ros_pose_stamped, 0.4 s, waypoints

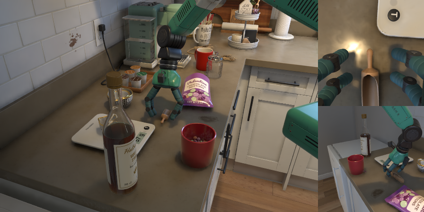R 494 335 944, -28 24 -93, 64 77 0, 55, tips 19 -36 147, 18 35 147, -18 35 147, -18 -35 147. Camera -212 669 1419, 79 -36 -49, -41 -91 0
pose: {position: {x: 0.4942, y: 0.3347, z: 0.9443}, orientation: {x: -0.333, y: -0.924, z: -0.066, w: 0.177}}
gripper: {position: 0.0549}
thumb: {thumb_x: 0.0187, thumb_y: -0.0362, thumb_z: 0.1465}
index: {index_x: 0.0184, index_y: 0.0347, index_z: 0.1469}
middle: {middle_x: -0.0184, middle_y: 0.0349, middle_z: 0.1469}
ring: {ring_x: -0.0184, ring_y: -0.0347, ring_z: 0.1467}

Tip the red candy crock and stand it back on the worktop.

pose: {position: {x: 0.4618, y: 0.3341, z: 1.0126}, orientation: {x: -0.339, y: -0.921, z: -0.069, w: 0.180}}
gripper: {position: 0.1158}
thumb: {thumb_x: 0.0188, thumb_y: -0.0670, thumb_z: 0.1468}
index: {index_x: 0.0184, index_y: 0.0657, index_z: 0.1469}
middle: {middle_x: -0.0184, middle_y: 0.0659, middle_z: 0.1469}
ring: {ring_x: -0.0184, ring_y: -0.0667, ring_z: 0.1467}
